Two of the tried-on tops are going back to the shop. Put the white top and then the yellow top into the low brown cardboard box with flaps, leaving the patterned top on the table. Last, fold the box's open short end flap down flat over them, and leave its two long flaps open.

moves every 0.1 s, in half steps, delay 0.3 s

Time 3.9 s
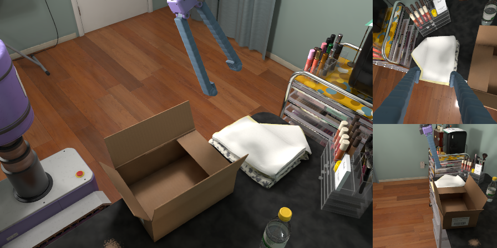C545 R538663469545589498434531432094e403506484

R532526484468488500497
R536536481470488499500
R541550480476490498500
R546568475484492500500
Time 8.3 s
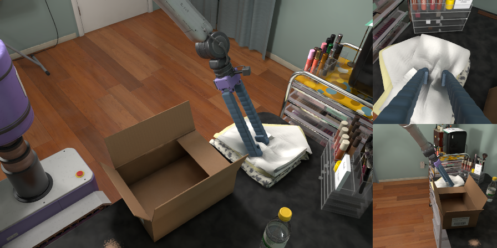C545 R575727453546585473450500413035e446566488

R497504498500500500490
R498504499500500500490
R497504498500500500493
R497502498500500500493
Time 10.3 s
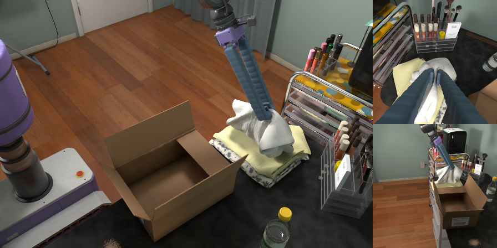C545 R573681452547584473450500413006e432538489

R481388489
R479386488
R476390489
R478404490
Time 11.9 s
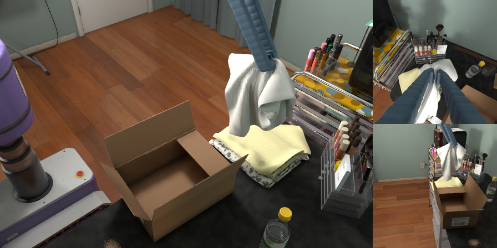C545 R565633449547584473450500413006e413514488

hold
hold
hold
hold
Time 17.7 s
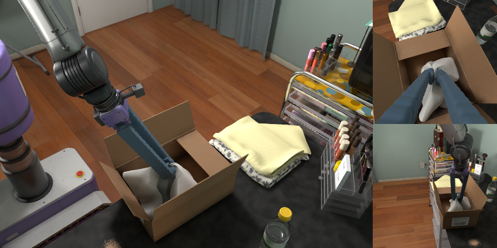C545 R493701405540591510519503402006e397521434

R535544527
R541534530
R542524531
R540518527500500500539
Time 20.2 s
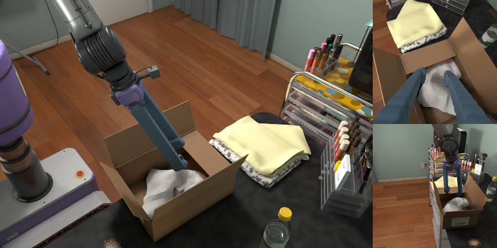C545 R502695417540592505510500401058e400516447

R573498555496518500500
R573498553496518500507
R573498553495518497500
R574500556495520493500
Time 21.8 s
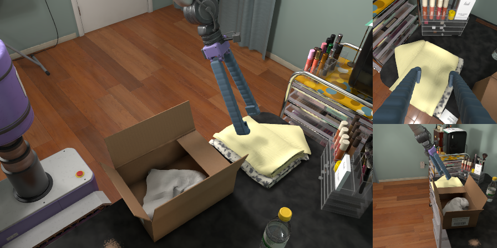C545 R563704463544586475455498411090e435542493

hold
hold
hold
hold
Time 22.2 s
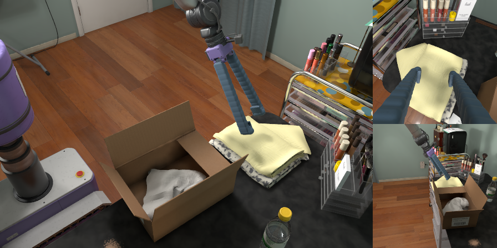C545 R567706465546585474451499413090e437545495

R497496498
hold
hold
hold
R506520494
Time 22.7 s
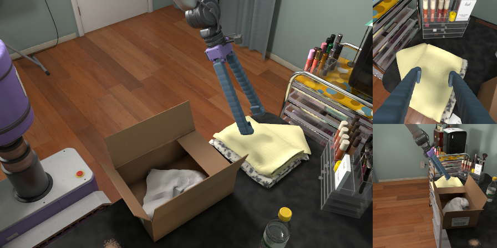C545 R567706465547585474452499412090e437545495

R513544489
R520564484
R522564485
R519554487
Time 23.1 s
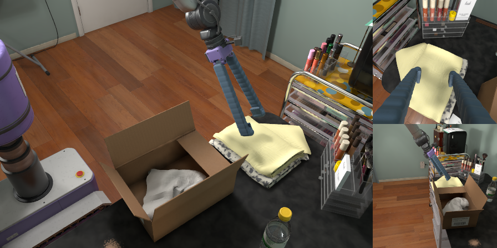C545 R567709464546585474452499412090e438546495

R515546490
R511532492
R508526493
R508526493
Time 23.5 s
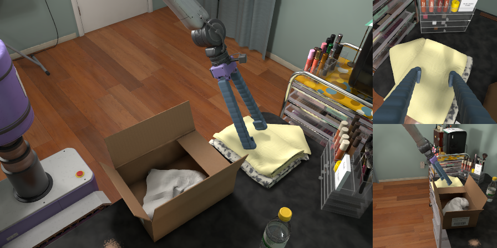C545 R572722461546585474452499413090e443559492

R507524495501500498482
R505512496
R502504497501500498490
R502504497500500500490
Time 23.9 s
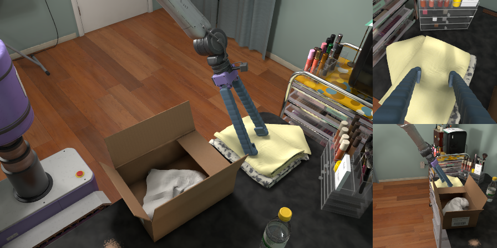C545 R574729460546585474452499412090e446565492

R502504497500500500490
R500502496500500500490
R500504496500500500490
R502504497500500500490
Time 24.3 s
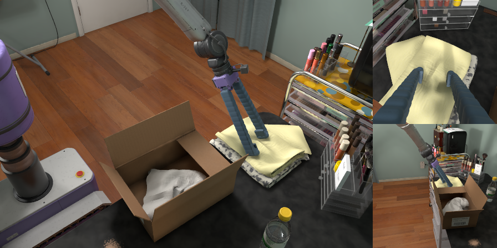C545 R575729460547585474452500412067e447567491

R502504497500500500490
R500502496500500500490
R497502496500500500490
R497502498500500500490
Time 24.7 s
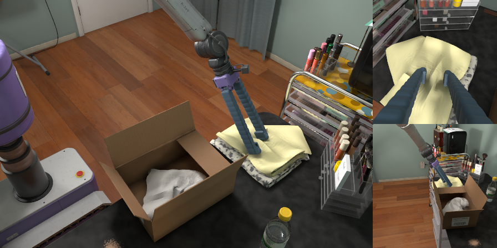C545 R575729459547585474452500412056e447567491

R498500499500500500490
R498500499500500500490
R499502497500500500490
R499502497500500500490
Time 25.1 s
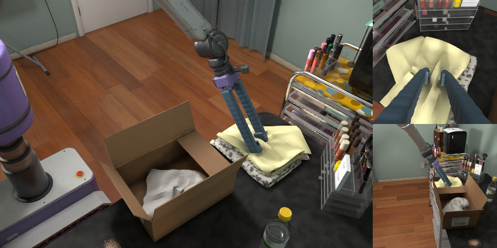C545 R575729459547585474452500412035e447567491

R498502499500500500490
R497502498500500500491
R497502498500500500492
R497502498500500500495
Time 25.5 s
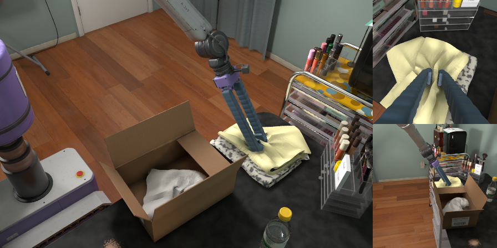C545 R575729459547584474452500412016e447567491

R498500499
R498486499
R497466496
R495434497
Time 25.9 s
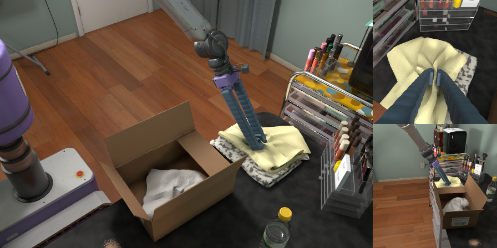C545 R575729459547584474452500412007e447567491

R495406497
R493388496
R495382497
R495382497
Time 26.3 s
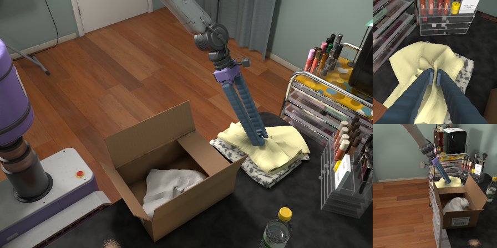C545 R575720459548584474452500412006e445562491

R495382497
R493384496
R496382495
R493382496
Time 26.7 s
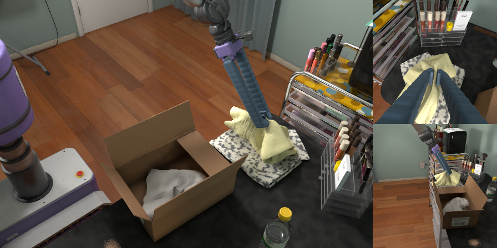C545 R574696458548584474452500412006e437546491

R490382494
R486384492
R483384490
R479386488
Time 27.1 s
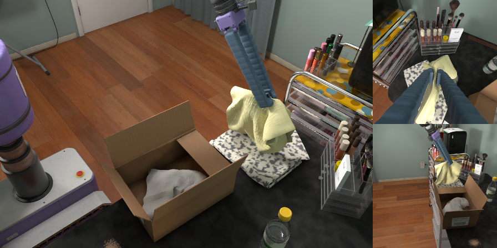C545 R573671458548584475452500412006e429533491

R477386487
R477398487
R481414489
R488446493499502502500
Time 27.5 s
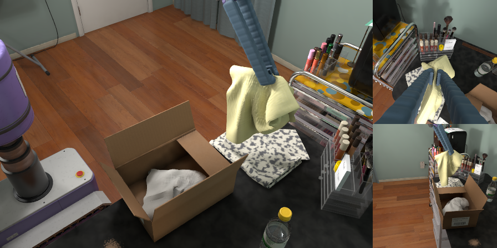C545 R569647456548584475452501412006e420521491

R496478495
hold
hold
hold
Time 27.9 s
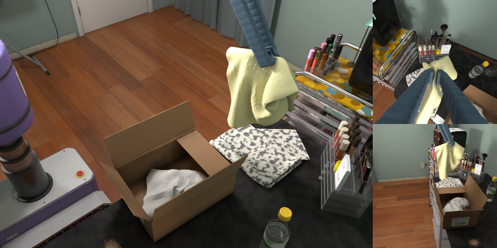C545 R566632454547584474452500412006e413514490

hold
hold
hold
hold
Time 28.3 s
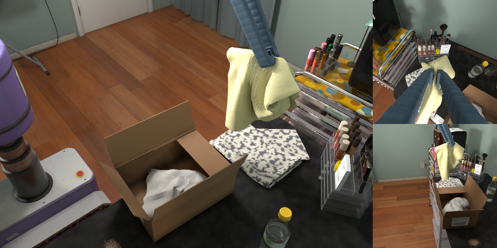C545 R566632454547584474452500413006e413514490

R498496499
hold
hold
hold
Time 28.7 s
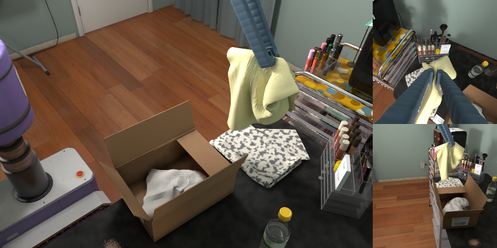C545 R566633454547584474452500413006e413514491

hold
hold
hold
hold
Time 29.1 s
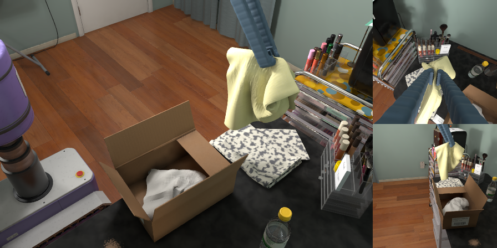C545 R566633454547584474452500413006e413514491

hold
hold
hold
hold
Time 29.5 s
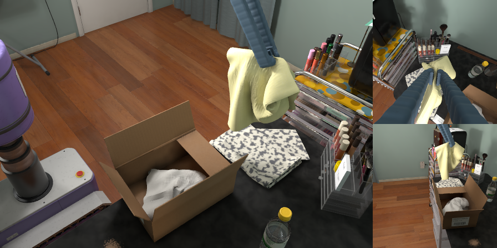C545 R566633454547584474452500413006e413514491

hold
hold
hold
hold
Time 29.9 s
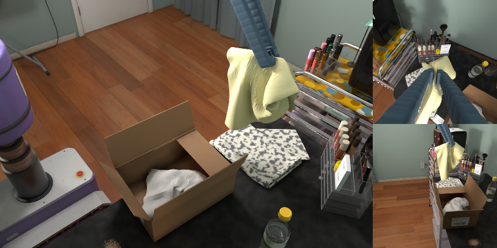C545 R566633454547584474452500413006e413514491

hold
hold
hold
hold
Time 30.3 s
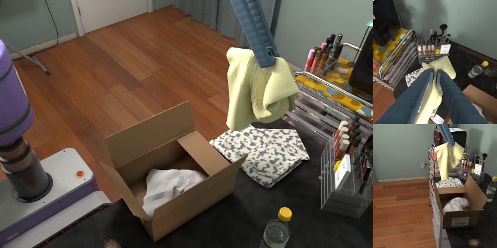C545 R566633454547584474452500413006e413514491

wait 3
R477482485501506498500
R453468469503514499500
R432454455503518499500
R422452447504522500500
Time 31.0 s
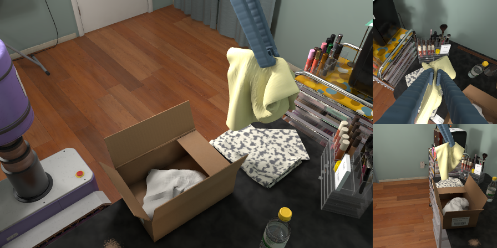C545 R566633454547584474452500413006e413514491

R415454443503524502500
R413454442503522502500
R413466439503524502500
R411474438503526502500
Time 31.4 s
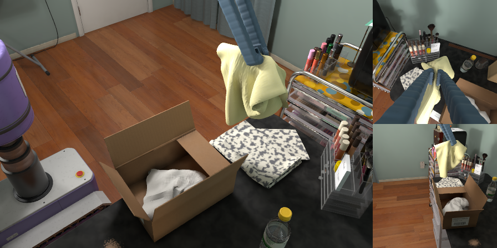C545 R553625445545584470441503419006e404506489

R411482438503530502500
R414488437503534502500
R412496437505536503500
R410500436505534503500
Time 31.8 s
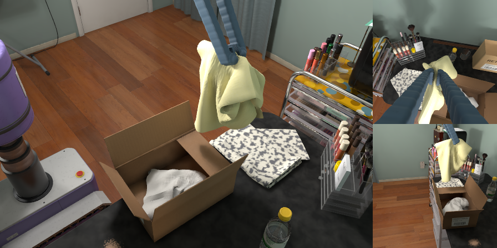C545 R535618433540585466428506430006e391497486

R410500436503532502500
R408504435503532502500
R413520439503532502500
R418538442504532500500
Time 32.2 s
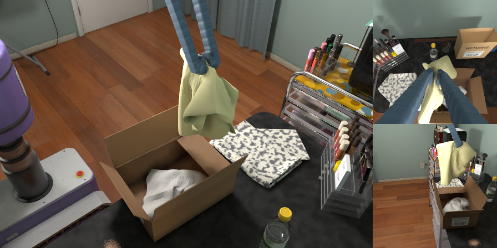C545 R516618420531587461414508450006e383492484

R436562455502524501500
R454584467501514503500
R476600482
R491606492499504502500
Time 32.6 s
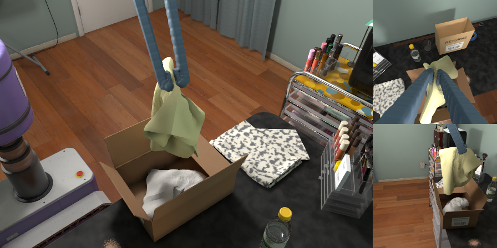C545 R497622407523588458405510471006e378490480

R497604501
R499606502
R498606499
R500606500
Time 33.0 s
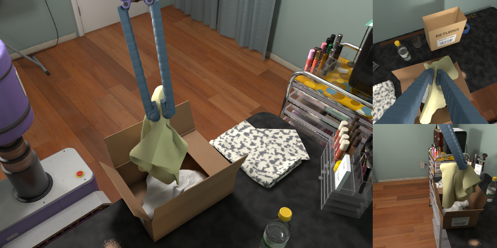C545 R491643402519588457403510477006e384494476

R499608502
R500606500
R500602500
R502598501
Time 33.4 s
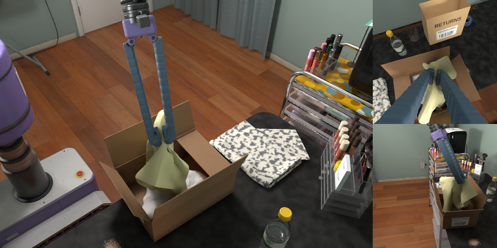C545 R490666402518588457403509478006e395502473

R504594505
R506588506501498498500
R509584508
R513580510
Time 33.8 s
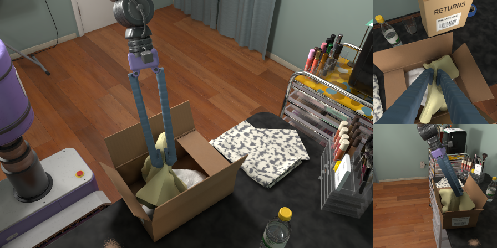C545 R491689402518588457403509478006e407513469

R520570514
R522558517
R526544519
R526532519499500497538
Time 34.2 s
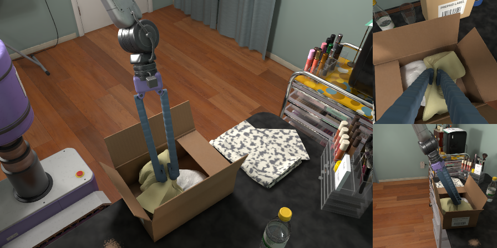C545 R493708404518588457403509477006e418525466

R509514508
R496494495501500498500
R492490491
hold
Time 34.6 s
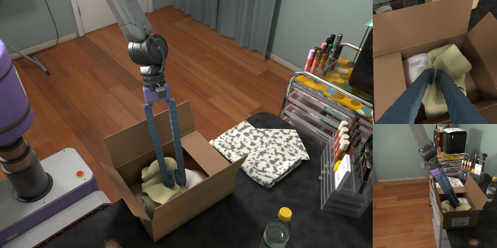C545 R498719408518588457403509477008e425534468

hold
hold
R498496499
hold
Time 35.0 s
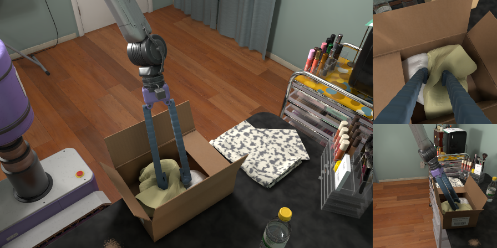C545 R498719407519588457403510477045e425533467

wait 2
R500498500
hold
R500500500
hold
R500498500
hold
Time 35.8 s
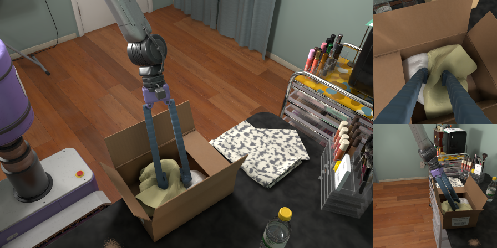C545 R498719407519588457403510477045e424533467

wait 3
R496472507
R491442516500498500500
R486416524499496502500
R487406527
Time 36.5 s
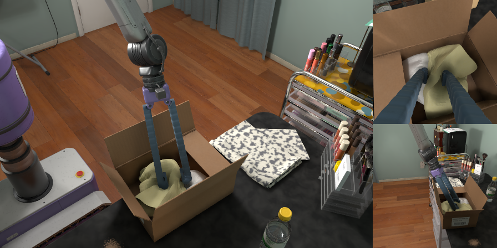C545 R498719407519588457403510477045e425533467

R484402528500496504500
R479398525
R467402506500496504500
R452416487500496504488
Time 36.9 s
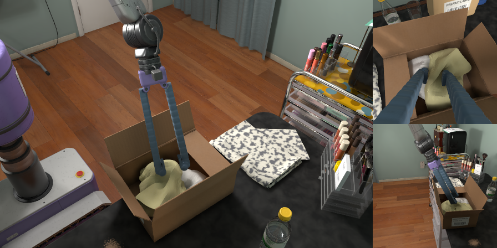C545 R496703412520588457404509475045e416521472

R439440461500494504500
R429468439499494506486
R428488425499494506500
R428496420497494505492
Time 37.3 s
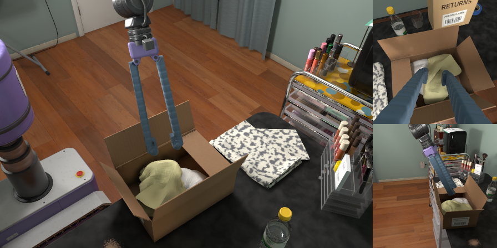C545 R489683414520588457404507471040e402507476

R425500421498496503500
R427500422498496503492
R428498420497496505500
R427500422497496505491
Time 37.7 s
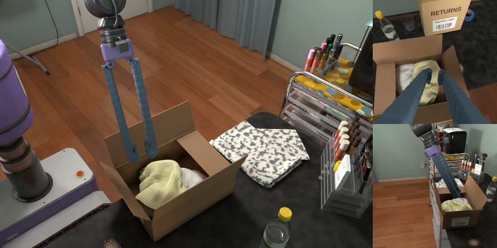C545 R474679399520588457406505466017e392501468

R431500427497496505500
R438500435497496505500
R453498448
R470498464496498503500
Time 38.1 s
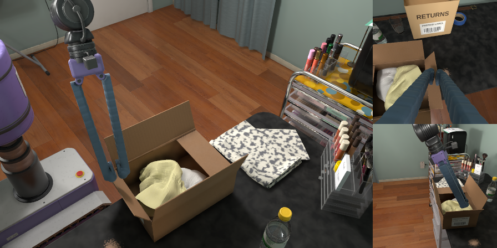C545 R458680383520589458407503463000e384499458

R483498481
hold
hold
hold
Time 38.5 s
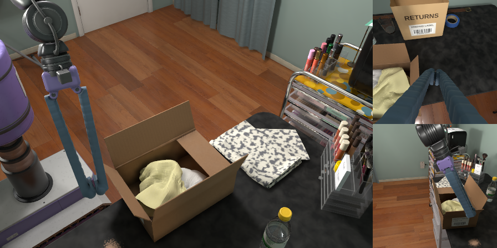C545 R448680372519588457408501460000e378498452

hold
hold
R495524497
R491552492
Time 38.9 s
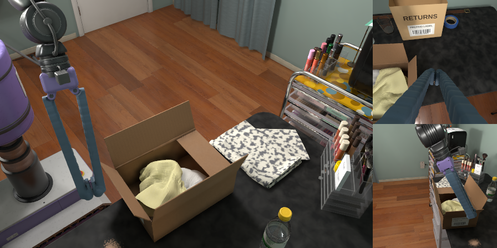C545 R447680371519588457408500460000e378498452

R488568489
R490564490501500498500
R493558496
R508542507
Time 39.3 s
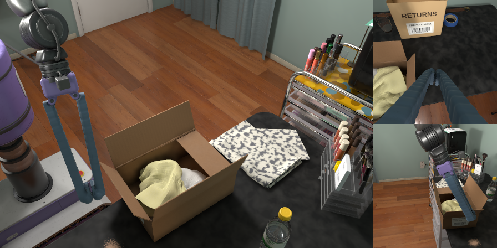C545 R446686370518588457408499460000e381501449

R524516518
R535490527
R541476530
R541468530
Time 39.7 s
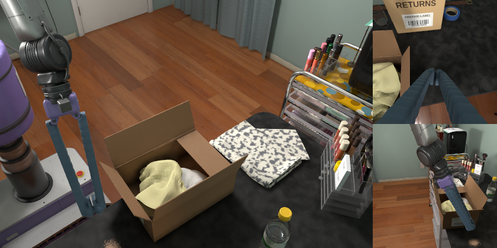C545 R445699369519588457408500460000e387508443

R541466533
R542472531
R544478532
R546492533
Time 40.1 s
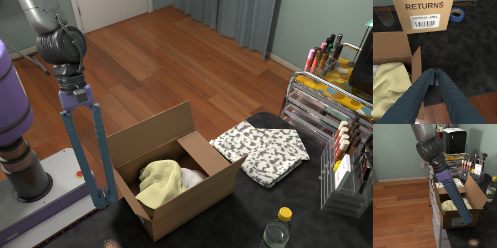C545 R453695375519588457408500460000e390507449

R546506533
R547514531
R546516533
R542520531
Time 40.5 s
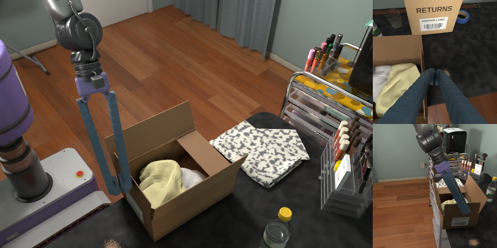C545 R462691382519588457408500460000e393507455

R539526529
R531530522
R524530514
R513528510
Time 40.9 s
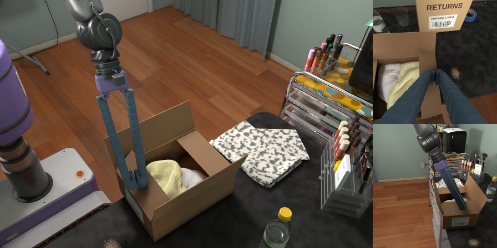C545 R472695389518588457408500460000e401511459

R509522505
R505512503
hold
hold
